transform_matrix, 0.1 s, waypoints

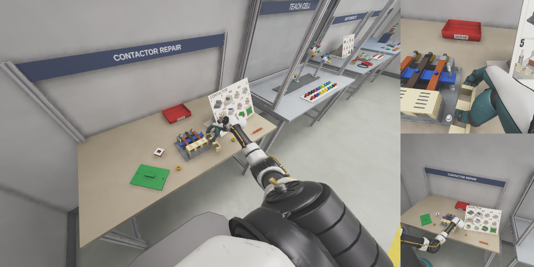R 535 -413 61, 5 52 -86, 98 -19 -5, 49, tips 14 15 124, 24 78 125, 6 80 125, -10 42 56, -22 41 51. Base. Head -32 46. Camera 60 -48 708, 59 -36 -72, -52 -85 0
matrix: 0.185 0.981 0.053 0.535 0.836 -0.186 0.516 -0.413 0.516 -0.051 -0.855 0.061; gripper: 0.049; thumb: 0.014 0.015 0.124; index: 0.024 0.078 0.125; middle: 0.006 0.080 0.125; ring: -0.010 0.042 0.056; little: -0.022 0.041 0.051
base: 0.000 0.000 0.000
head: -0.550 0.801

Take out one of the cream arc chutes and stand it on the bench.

matrix: 0.129 0.992 0.012 0.534 0.860 -0.118 0.496 -0.413 0.493 -0.054 -0.868 0.063; gripper: 0.035; thumb: 0.016 0.034 0.121; index: 0.022 0.069 0.124; middle: 0.006 0.070 0.123; ring: -0.011 0.042 0.057; little: -0.021 0.041 0.052
base: 0.000 -0.001 0.000
head: -0.541 0.801
